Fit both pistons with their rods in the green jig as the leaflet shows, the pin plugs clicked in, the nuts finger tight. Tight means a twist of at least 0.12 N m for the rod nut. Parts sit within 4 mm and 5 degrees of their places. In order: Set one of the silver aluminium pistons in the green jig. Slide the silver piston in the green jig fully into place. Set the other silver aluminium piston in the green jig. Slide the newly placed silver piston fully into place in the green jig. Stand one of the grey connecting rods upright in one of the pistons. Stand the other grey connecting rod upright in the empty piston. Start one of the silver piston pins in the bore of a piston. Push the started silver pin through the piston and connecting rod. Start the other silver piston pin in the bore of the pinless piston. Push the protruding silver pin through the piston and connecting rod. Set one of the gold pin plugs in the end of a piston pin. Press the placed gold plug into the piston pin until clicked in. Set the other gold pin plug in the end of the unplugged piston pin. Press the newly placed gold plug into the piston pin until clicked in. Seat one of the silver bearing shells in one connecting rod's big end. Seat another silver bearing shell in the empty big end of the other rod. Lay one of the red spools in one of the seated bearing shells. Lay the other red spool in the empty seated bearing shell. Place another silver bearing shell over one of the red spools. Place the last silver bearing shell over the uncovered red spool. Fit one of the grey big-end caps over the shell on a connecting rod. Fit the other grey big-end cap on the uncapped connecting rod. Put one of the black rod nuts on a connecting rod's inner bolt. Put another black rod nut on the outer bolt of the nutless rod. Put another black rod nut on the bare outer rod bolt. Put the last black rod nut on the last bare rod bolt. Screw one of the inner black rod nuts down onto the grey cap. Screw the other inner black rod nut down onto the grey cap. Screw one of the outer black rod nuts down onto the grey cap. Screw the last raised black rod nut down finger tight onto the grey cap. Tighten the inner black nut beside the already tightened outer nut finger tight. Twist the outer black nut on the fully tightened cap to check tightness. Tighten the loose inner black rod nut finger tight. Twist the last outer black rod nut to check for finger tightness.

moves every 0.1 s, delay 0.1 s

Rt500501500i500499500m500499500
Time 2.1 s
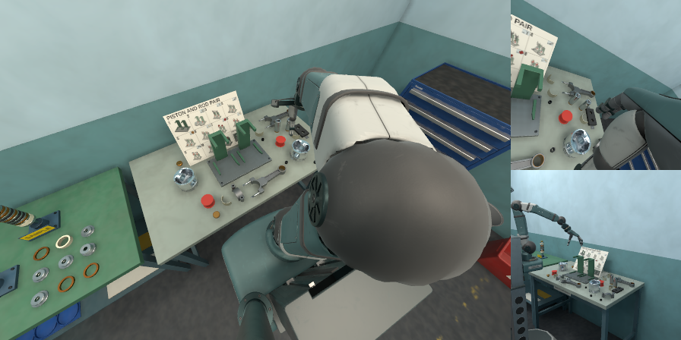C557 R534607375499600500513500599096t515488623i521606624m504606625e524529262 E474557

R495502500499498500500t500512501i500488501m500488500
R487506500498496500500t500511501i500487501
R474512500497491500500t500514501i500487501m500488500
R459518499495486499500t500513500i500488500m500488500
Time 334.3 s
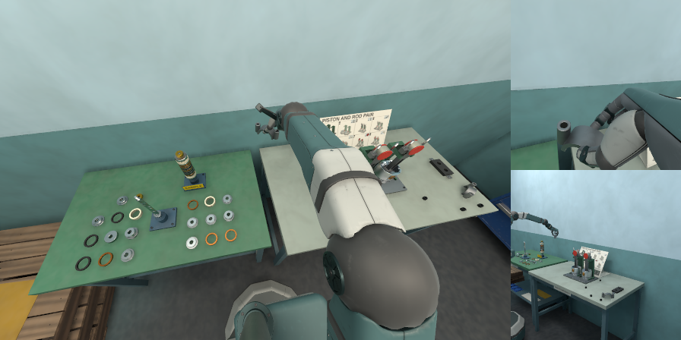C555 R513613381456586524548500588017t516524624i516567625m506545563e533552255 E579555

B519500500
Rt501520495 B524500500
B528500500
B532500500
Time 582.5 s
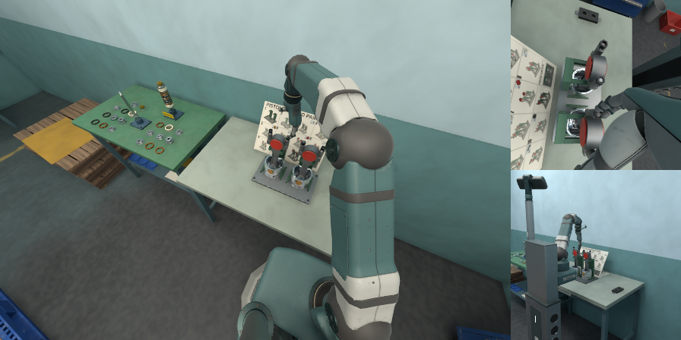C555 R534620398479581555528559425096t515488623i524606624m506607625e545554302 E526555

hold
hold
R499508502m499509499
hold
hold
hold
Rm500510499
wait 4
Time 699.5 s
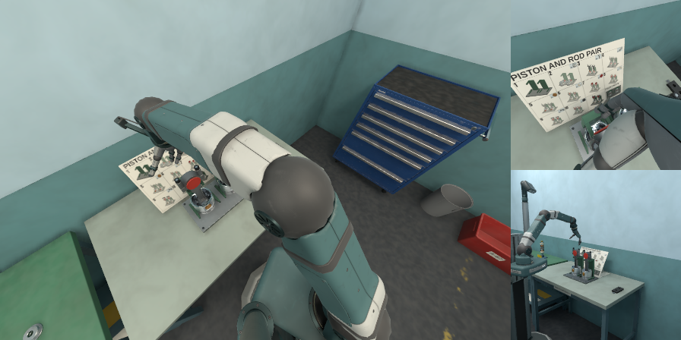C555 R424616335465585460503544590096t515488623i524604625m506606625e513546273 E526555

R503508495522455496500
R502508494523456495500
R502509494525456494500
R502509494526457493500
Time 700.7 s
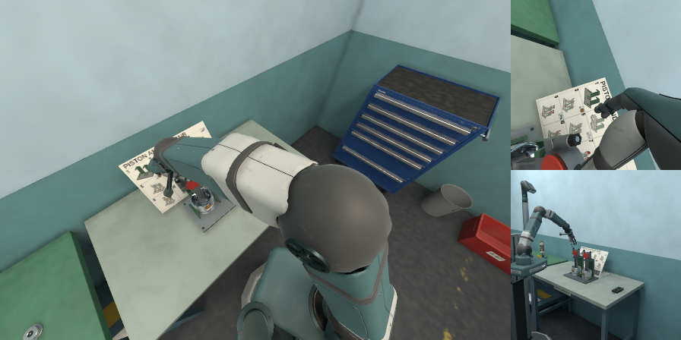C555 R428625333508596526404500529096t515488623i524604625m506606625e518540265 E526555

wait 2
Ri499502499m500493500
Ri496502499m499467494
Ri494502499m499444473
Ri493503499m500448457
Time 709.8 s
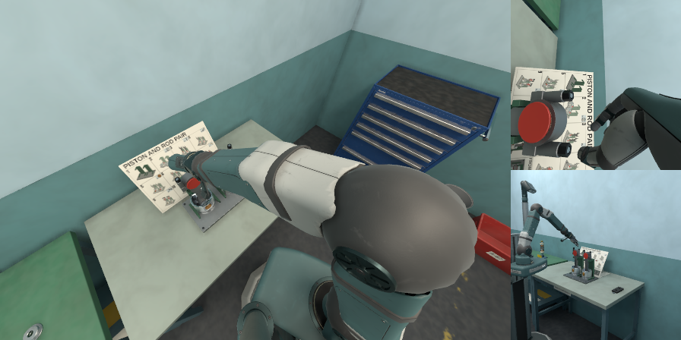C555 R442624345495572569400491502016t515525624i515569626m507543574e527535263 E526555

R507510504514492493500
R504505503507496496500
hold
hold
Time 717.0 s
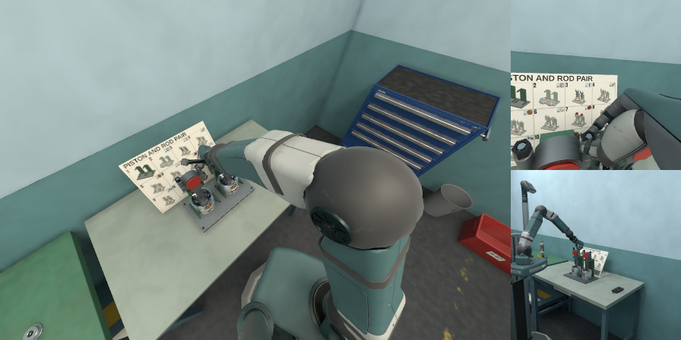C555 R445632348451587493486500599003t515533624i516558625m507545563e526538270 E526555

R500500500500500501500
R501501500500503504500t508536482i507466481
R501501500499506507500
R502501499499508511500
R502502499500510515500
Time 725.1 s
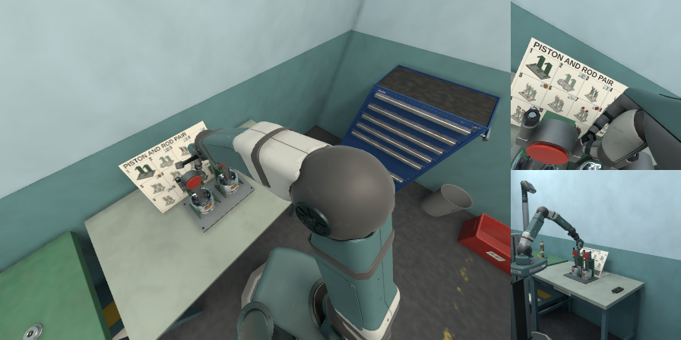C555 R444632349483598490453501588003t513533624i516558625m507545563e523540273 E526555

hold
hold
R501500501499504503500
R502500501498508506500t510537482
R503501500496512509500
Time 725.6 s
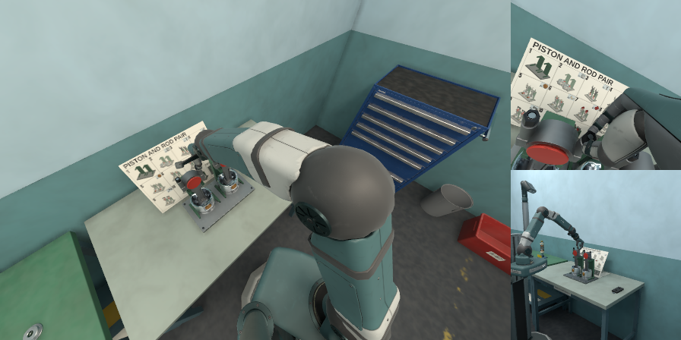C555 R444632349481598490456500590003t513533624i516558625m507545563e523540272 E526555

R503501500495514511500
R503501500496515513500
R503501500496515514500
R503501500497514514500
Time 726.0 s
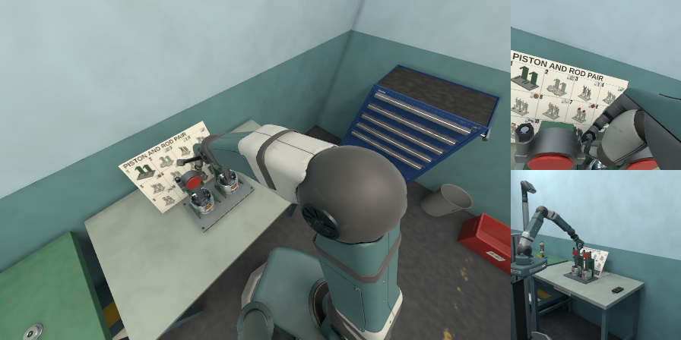C555 R445632349463593490474500596004t515533624i516558625m507545563e525539271 E526555

R503502500497513514500
R503502500498511513500
R502501500499509511500
R501501500499505507500
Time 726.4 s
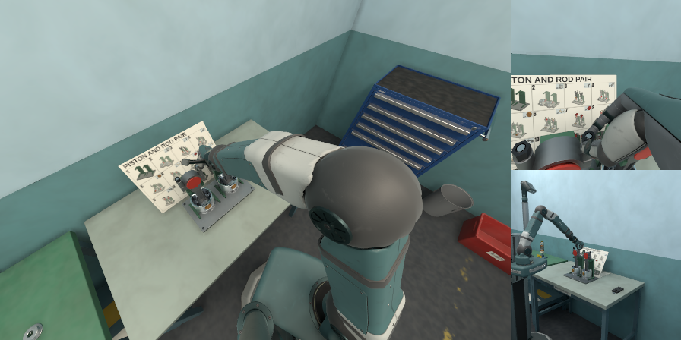C555 R445633348445584495491500600004t514533624i516558625m507545563e526538270 E526555

hold
R501500501
hold
hold
R501501500500503504500
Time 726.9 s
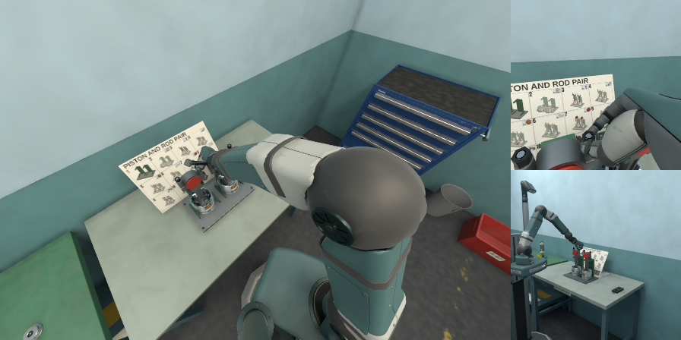C555 R445633348442581496494500600004t514533624i516558625m507545563e526538270 E526555

R502501500500505509500
R503502500500508513500
R503502500500509515500
R503503500500508515500t510537482i507466481
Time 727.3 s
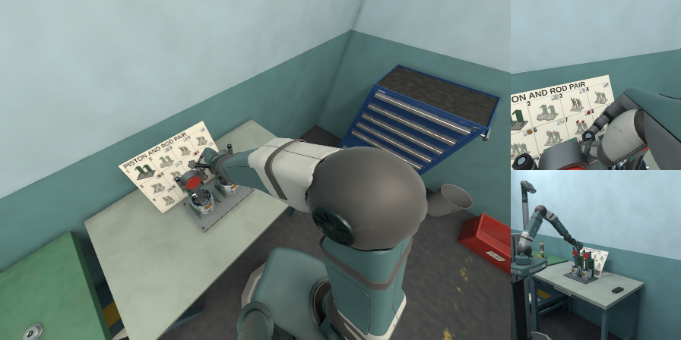C555 R445633348430571502503500600003t514533624i516558625m507545563e526538270 E526555

R502502500501506512500
R502502501501503507500
R501501501
hold
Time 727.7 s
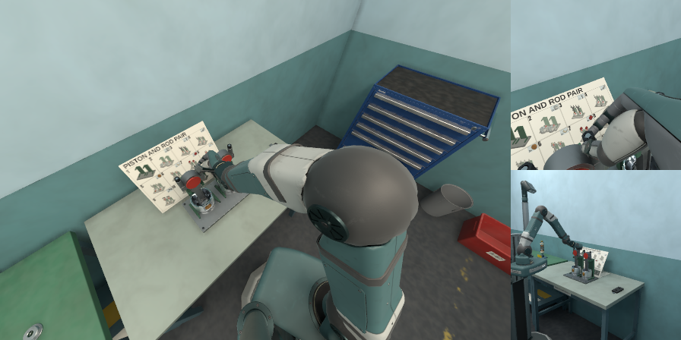C555 R445633348422563506508500600003t514533624i516558625m507545563e526538271 E526555

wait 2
Rt505520493i503481492
Rt499500500i500499500
Rt500498500i500502500
Rt501496500i500504500
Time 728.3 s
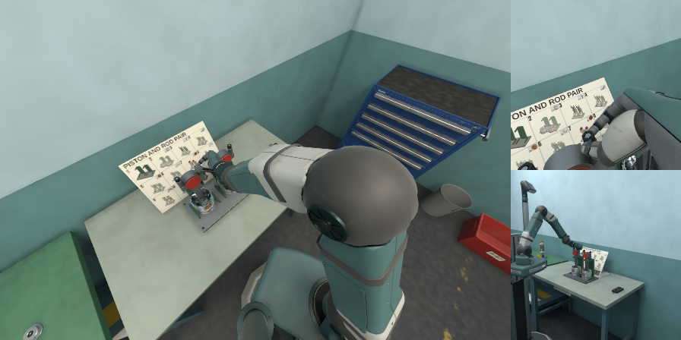C555 R445633348422563506508500600007t513531624i516560626m507545563e526538271 E526555

Rt502492500i500509500m500500502
Rt501492500i499509500m500501504
Rt501494500i500506500m500499505
Rt500499500i500502500m499498508
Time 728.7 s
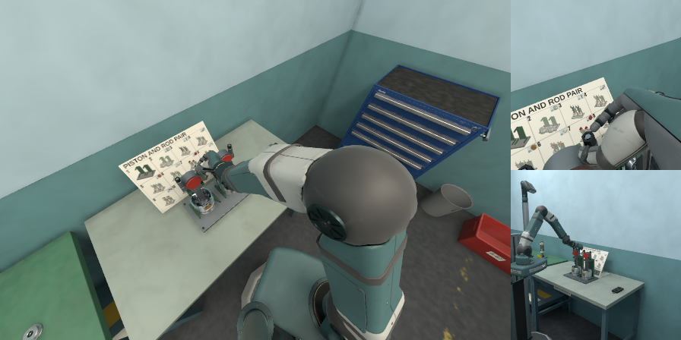C555 R445633348422563506508500600019t515523624i515569626m507545566e526539271 E526555

R500496500t500501500
R500489500t500502500m500498504
R499485500500498495500m500500502
R498486501500494487500m500501502
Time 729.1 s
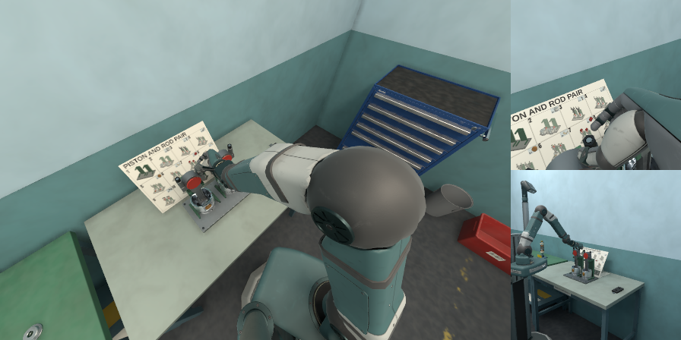C555 R445630348424564506507500600017t515524624i515569626m506543572e527537269 E526555

R496490502500488478500m500501502
R495492503501482471500
R494493502504476467500
R494495501506471468500
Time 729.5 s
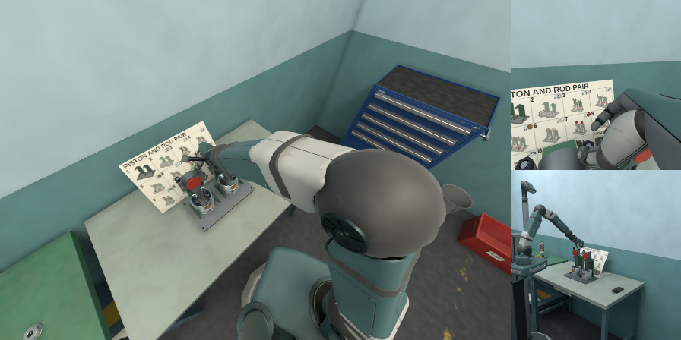C555 R444627349453588493483499599017t515525624i515569626m506543574e527537268 E526555

R494497500509468470500
R494499499512465473500
R494499498515464477500
R495500496517464480500
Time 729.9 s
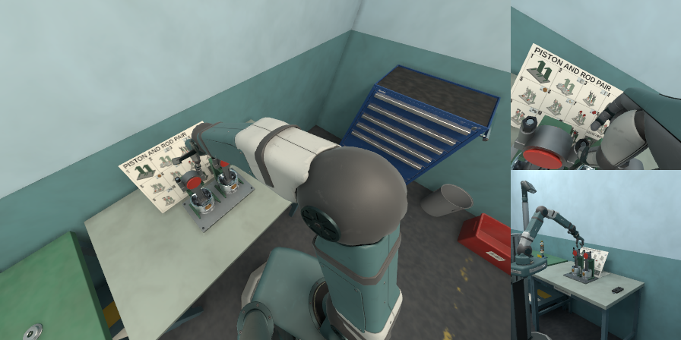C555 R444627349493600496440499580017t515525624i515569626m506543574e523540271 E526555

R496499496517466483500
R498500495517469486500
R499501496515476490500
R499501497511483494500
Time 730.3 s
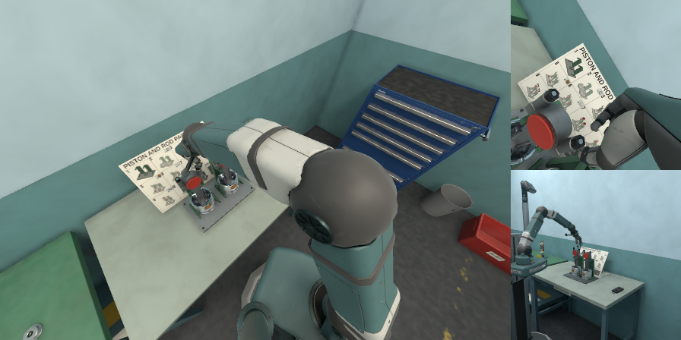C555 R443627348510597521412500547017t515525624i515569626m506543574e523539270 E526555

R499500498507490496500
hold
hold
hold
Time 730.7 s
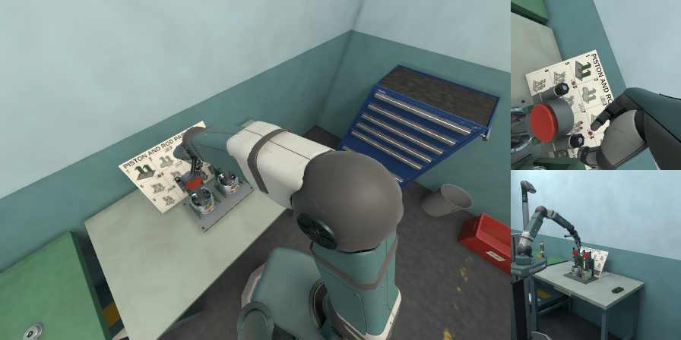C555 R443627348512595528408500539017t515525624i515569626m506543574e523539270 E526555

R502504498502497499500
R503509497504495498500
R502513497504495499500
R501513498
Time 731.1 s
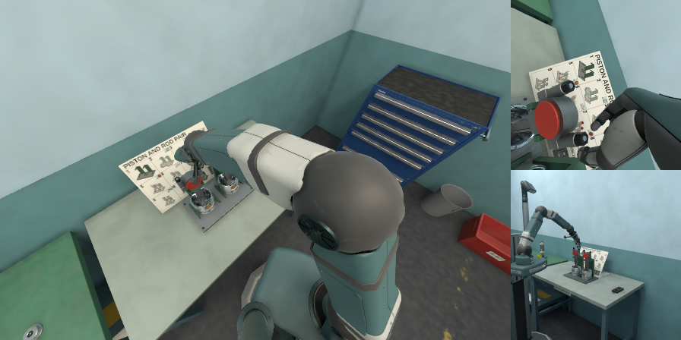C555 R444630348512594532406500534017t515525624i515569626m506543574e523539269 E526555

R500509499
hold
hold
Rt500504500i500494500
hold
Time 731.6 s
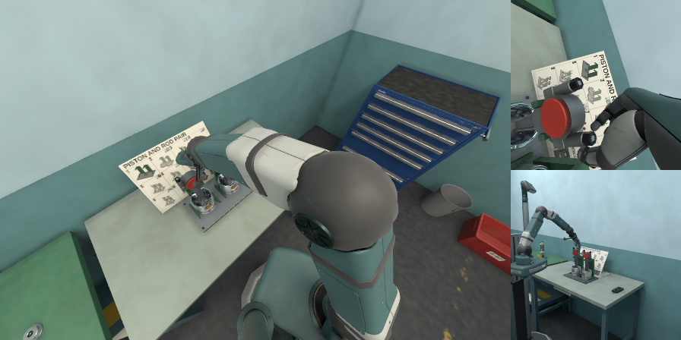C555 R444632347511594532406500534017t515525624i515569626m506543574e522540270 E526555

Rt500504500i500494500
Rt500504500i500494500
Rt500504500i500494500
Ri501494500
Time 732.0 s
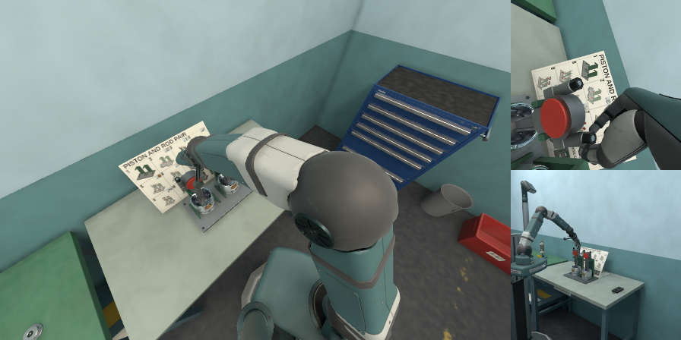C555 R444632347511594532406500534008t515530624i516562626m506543574e522540270 E526555

Rt500504500i500498499
Rt500506498i501491497
Rt502520493i504477491m500500497
Rt504532485i507466482
Rt504535483i506463479m500500497
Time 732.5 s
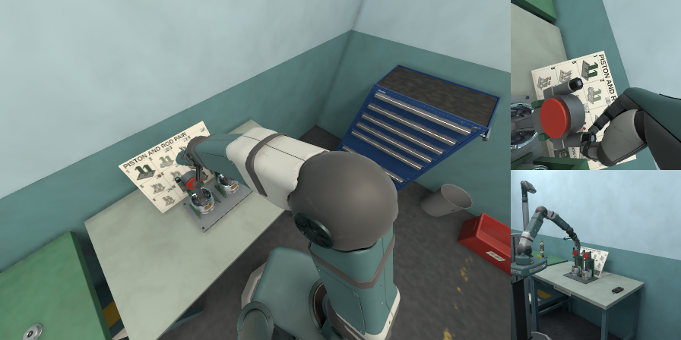C555 R444632347511594532406500534004t516533624i519559626m506544573e522540270 E526555

Rt503535483m500500497
Rm500500497
Rm500500497
Rm500500497
R501500500499501500500
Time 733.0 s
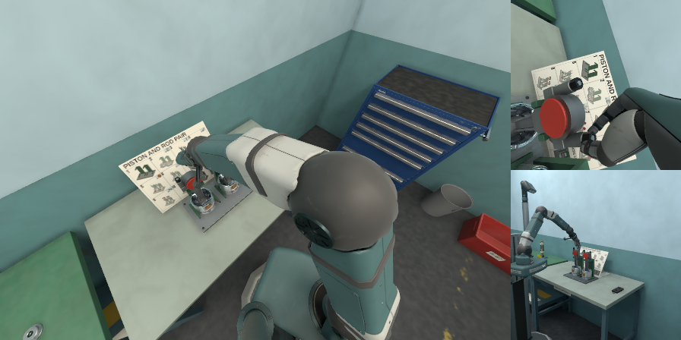C555 R444632347511594532406500534003t515533624i516558625m506544568e522540270 E526555

R501500501497504501500m500500497
R501499502494508503500
R501499503491512504500m500500497
R501499504489515505500
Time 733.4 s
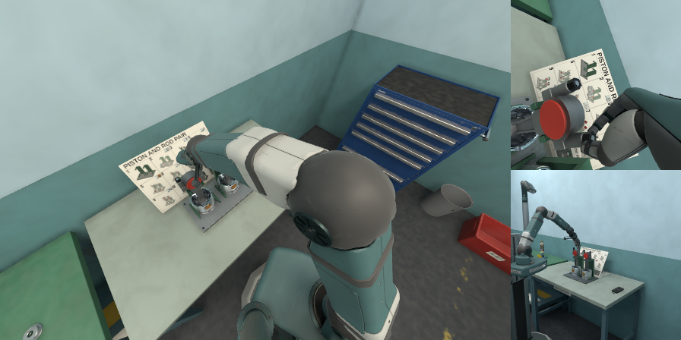C555 R444632347511596526409499541003t514533624i516558625m507544565e522540271 E526555

R501499504489517506500t507535482m500501498
R502499504490517507500
R503499503490517508500
R503499503491517508500
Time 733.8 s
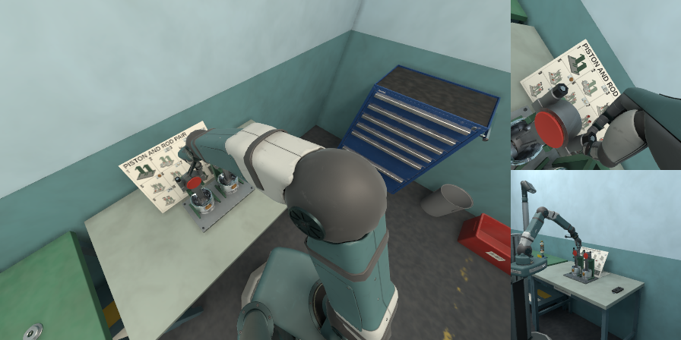C555 R444632348506599509420499560003t512533624i517557625m507545563e521541272 E526555

R504500503492515507500
R504500503494512505500t512536482i506466480
R503500502496507503500
Rt514536482
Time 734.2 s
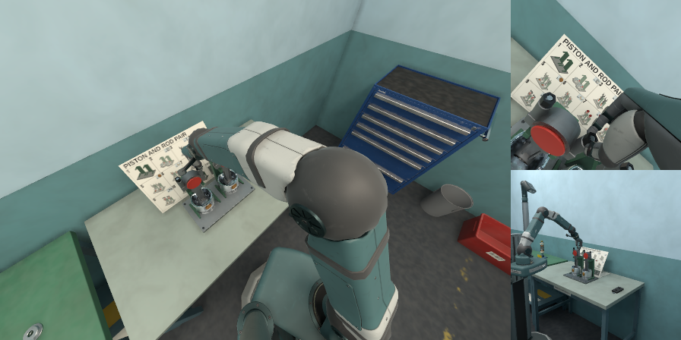C555 R444632348498600498433500574003t509533623i517557625m507545563e522541273 E526555

hold
hold
Rt508519493i502482492
Rt499500500i500499500
Rt500498500i500502500
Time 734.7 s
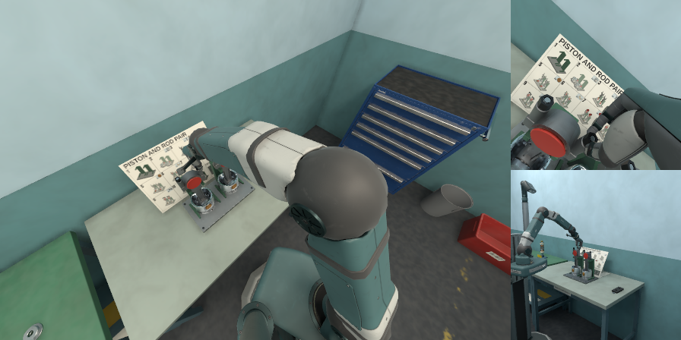C555 R444632348498600498434500575004t509532623i517557625m507545563e522541273 E526555

Rt500497500i500504500
Rt502492500i500510500m500500502
Rt505492500i499511499m500500504
Rt505495501i499508500m500500506
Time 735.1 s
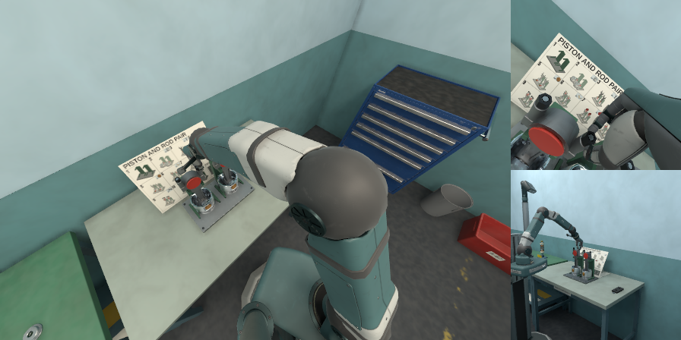C555 R444632348498600498434500575013t510527624i517565626m507545564e522541272 E526555

R500499500t504499501i499503500m500500506
Ri499499500m500500506
Rt501501500m500499505
hold
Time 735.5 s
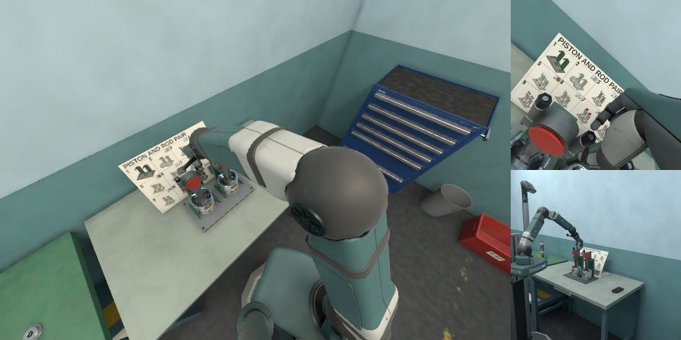C555 R444632348498600498434500575018t514524624i516569625m507544571e522541272 E526555

hold
R500493500
R499485498500499500500
R489482490501495499500m500500501
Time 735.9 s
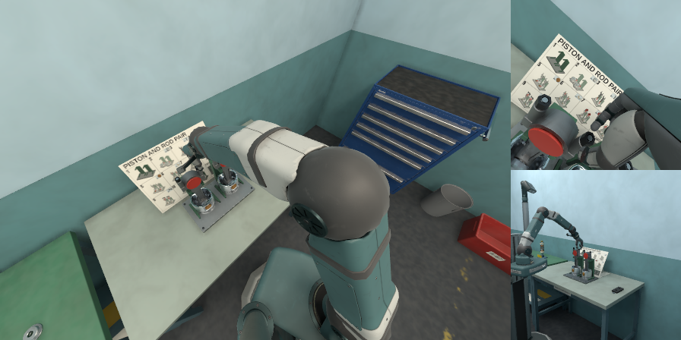C555 R444630348498600498434500575017t515525624i515569625m507544574e523540272 E526555

R478485480503489498500
R469493472504485497500
R467498470504484496500
R472500475503487497500
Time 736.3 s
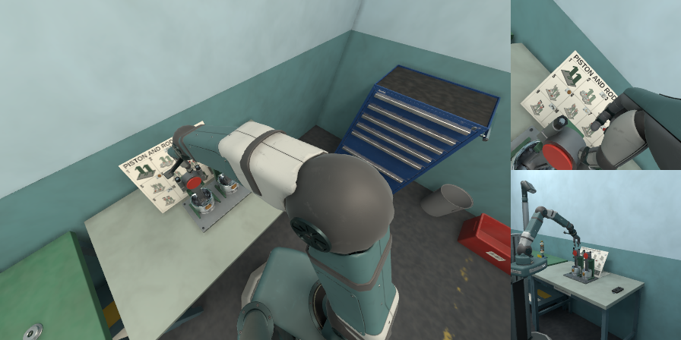C555 R434626339502600503421500562017t515525624i515569625m507543574e520540269 E526555

R481500482502491498500
R490499490
hold
hold
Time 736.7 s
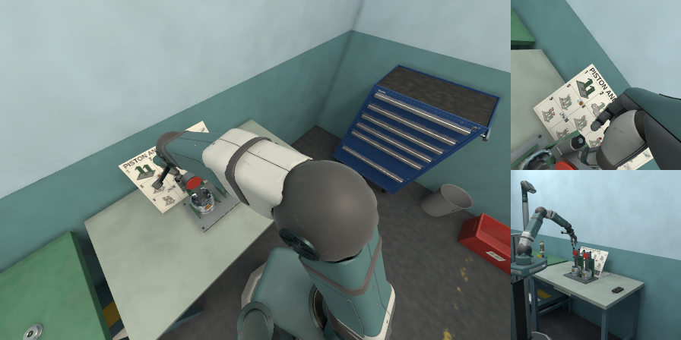C555 R428626334504600505417500555017t515525624i515569625m507543574e517541268 E526555

hold
R500506500499502501500
R500512500498504502500
R501515500
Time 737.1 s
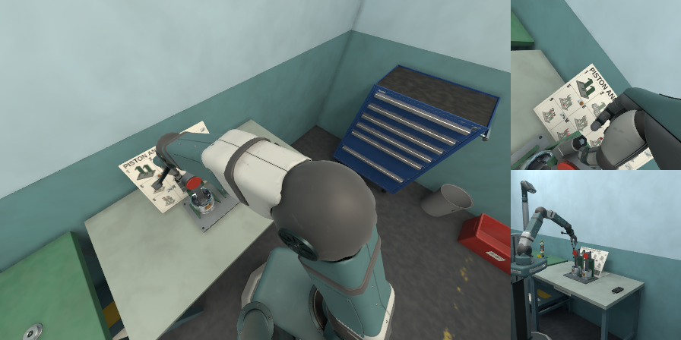C555 R428628334502600503418500557017t515525624i515569625m507543574e517541268 E526555

R500514500
R501509500
hold
hold
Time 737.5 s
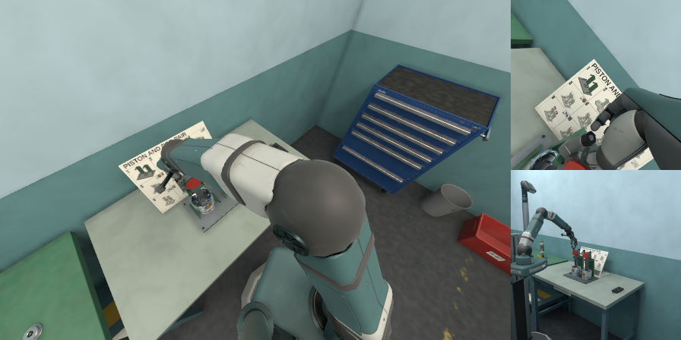C555 R428632334502600503419500558017t515525624i515569625m507543574e516542269 E526555

R500499500t501504500i500496500
hold
Rt501504500i500496500
Rt500504500i500496500
Ri500496500
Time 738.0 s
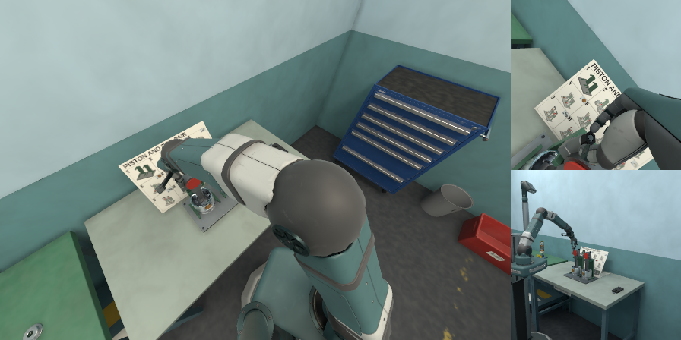C555 R428632334502600503419500558011t515529624i516565625m507543574e516542269 E526555

Rt500503500i500496500
Rt500499500i500495500
Ri500495500
Ri500497500
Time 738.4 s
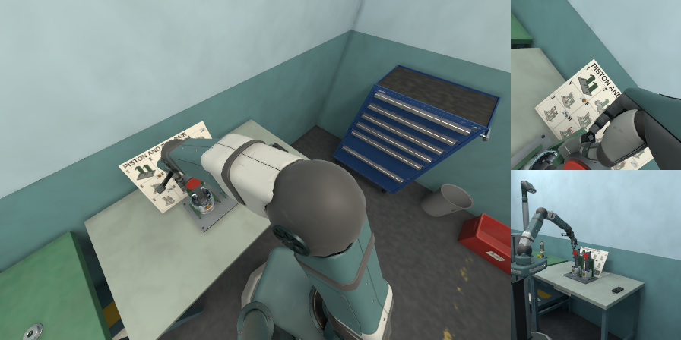C555 R428632334502600503419500558007t515530624i515560626m507543574e516542269 E526555

Rt501514496i502488495m500500498
Rt503528490i505475488m500500497
Rt504538483i507467481m500500497
Rt504536483m500500497
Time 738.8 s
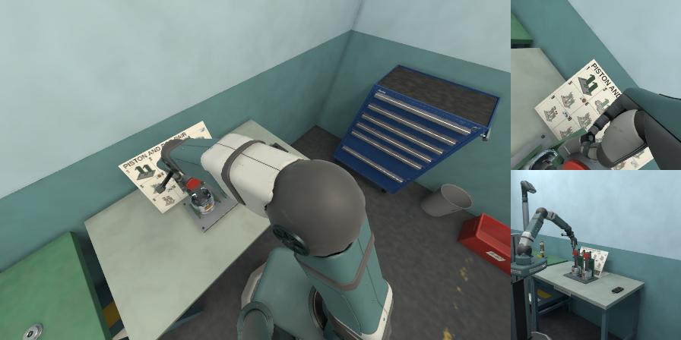C555 R428632334502600503419500558004t515532624i516557625m507544572e516542269 E526555

Ri507467481m500500497
Rm500500497
Rm500500497
hold
R500500500499501500500m500500497
R500500500498504502500
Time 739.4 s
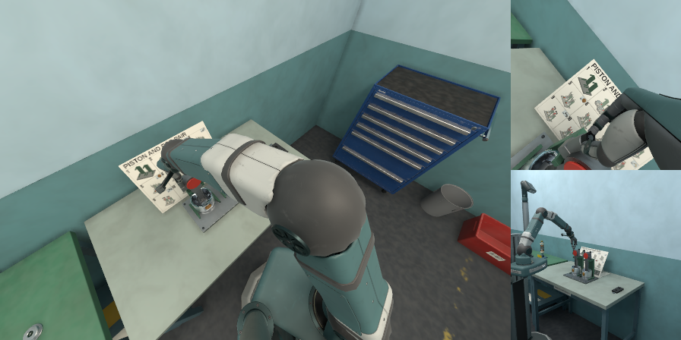C555 R428632334502600503419500558003t515533624i516558625m507544567e516542269 E526555

R501500501496508503500m500500497
R502500502494512505500
R502500502492514507500t506535483m500501498
R502500502492516508500
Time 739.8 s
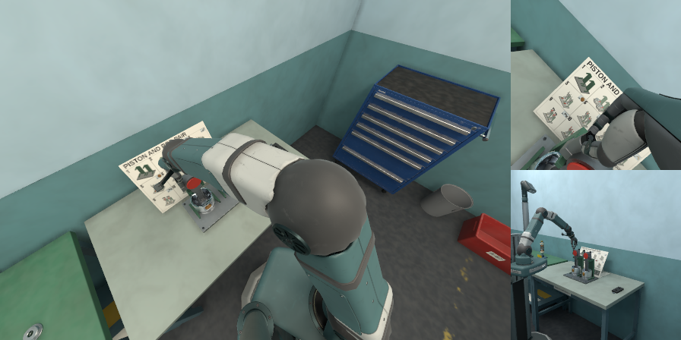C555 R428632334496600496427500568003t514533624i516558625m507544564e517542269 E526555

R502500502492516509500
R503500502493515509500
R503500501493515509500
R503501502494513509500
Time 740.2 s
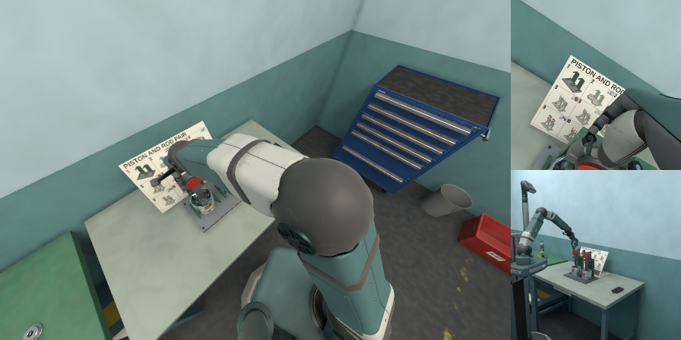C555 R428632334482598488443500582003t511533623i517558625m507545564e518541269 E526555

R503501502496510507500t512535483m500500499
R503500501498506504500
hold
hold
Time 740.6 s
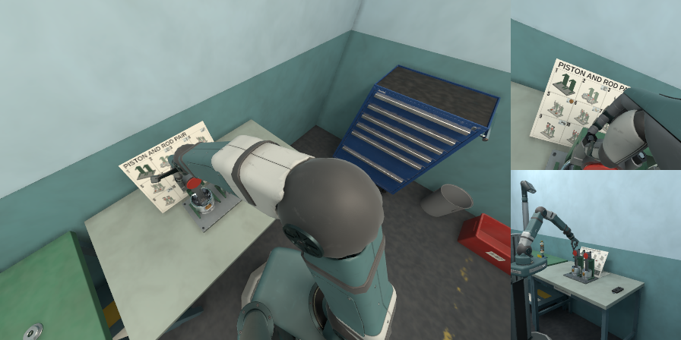C555 R429632334473595485454500589003t509534623i517558625m507545563e519540268 E526555

Rt511527489i504474488
Rt504509498i501491497
Rt500499500i500501500
Rt500497500i500503500
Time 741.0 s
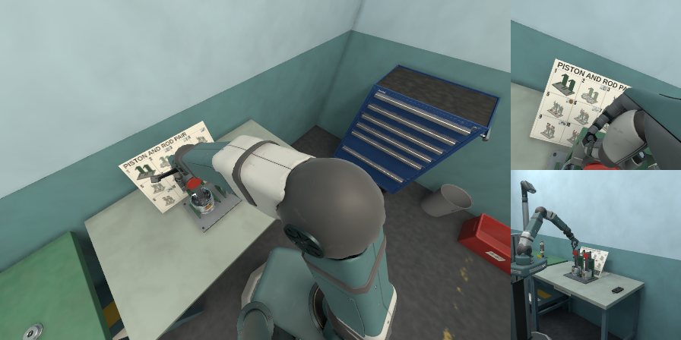C555 R429632334473595485454500589004t510533623i517559625m507545563e519540268 E526555

Rt500495500i500504500
Rt503492500i499509499m500499505
Rt504493501i498509500m500499506
R500500500t504496501i498505500m499500507
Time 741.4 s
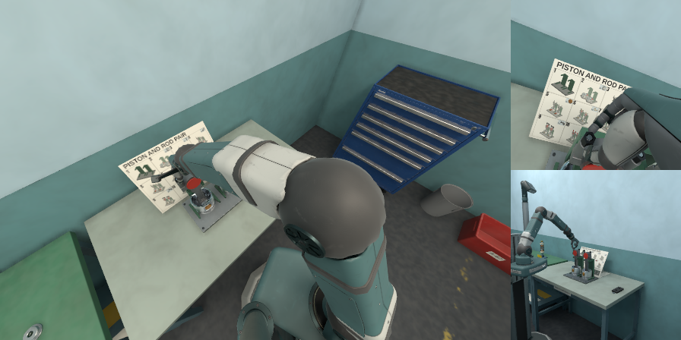C555 R429632334473595486454500589013t511526624i516565625m507544565e519540268 E526555

Rt503499501m499500506
Rt502501500m500500502
Rm500500502
Rm500500502
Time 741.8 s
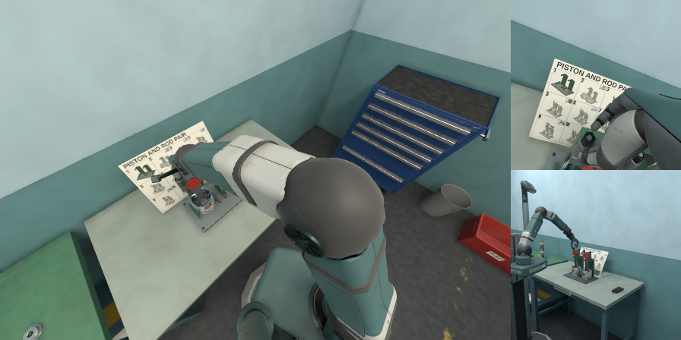C555 R429632334473595486454500589016t515525624i515569625m506544573e519540268 E526555

hold
R500499500m500500502
R501491500m500500502
R503483502501499499500
R513477512505495495500
R525477524509490490500
